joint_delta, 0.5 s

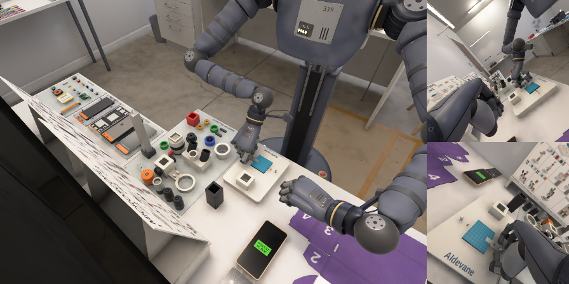R joints 47 28 -88 114 12 -84 88, 438 -28 16, -2 4 -100, 100 1 -2, 11, tips 17 28 106, 18 65 108, 6 44 65, -10 42 58, -21 41 53. L joints 60 36 -61 55 132 -86 -95, 571 167 147, -11 -49 -87, 18 85 -50, 0, tips 21 -44 80, 18 -47 124, 6 -44 74, -10 -40 66, -22 -39 60. Torso joints 741. Base. Camera 942 232 754, -50 -42 -75, -59 80 -5

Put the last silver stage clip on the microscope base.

R527508512535533470495502t500499500i500503500m500500509r500498506l500499505 Lt501499501i500499501m500500500r500500500l500500501 B500500500
